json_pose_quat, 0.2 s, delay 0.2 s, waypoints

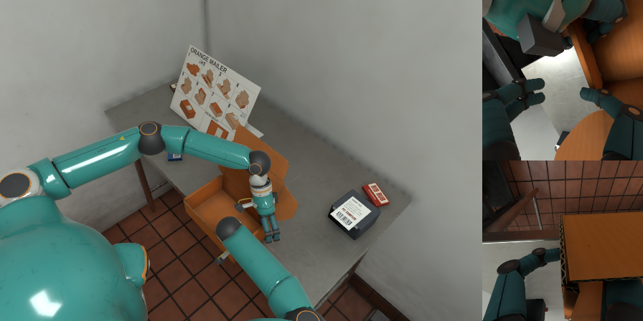R 453 -106 14, 29 4 -95, -3 100 3, 5, tips 0 -9 127, 12 13 129, -12 13 129. L 512 -139 102, -14 -41 -90, 45 79 -43, 48, tips 0 33 130, 12 -32 131, -12 -32 131. Base. Camera 115 -438 972, 46 49 -74, 74 -67 2
{"right": {"position": [0.453, -0.106, 0.014], "rotation": [0.149, -0.011, 0.989, 0.018], "gripper": 0.005, "thumb": [0.000, -0.009, 0.127], "index": [0.012, 0.013, 0.129], "middle": [-0.012, 0.013, 0.129]}, "left": {"position": [0.512, -0.139, 0.102], "rotation": [0.019, -0.240, -0.945, 0.221], "gripper": 0.048, "thumb": [0.000, 0.033, 0.130], "index": [0.012, -0.032, 0.131], "middle": [-0.012, -0.032, 0.131]}, "base": [0.000, 0.000, 0.000]}

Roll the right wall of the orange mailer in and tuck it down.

{"right": {"position": [0.453, -0.106, 0.011], "rotation": [0.148, -0.011, 0.989, 0.019], "gripper": 0.001, "thumb": [0.000, -0.002, 0.123], "index": [0.012, 0.009, 0.128], "middle": [-0.012, 0.004, 0.125]}, "left": {"position": [0.512, -0.137, 0.081], "rotation": [0.018, -0.240, -0.945, 0.221], "index": [0.012, -0.033, 0.131]}}
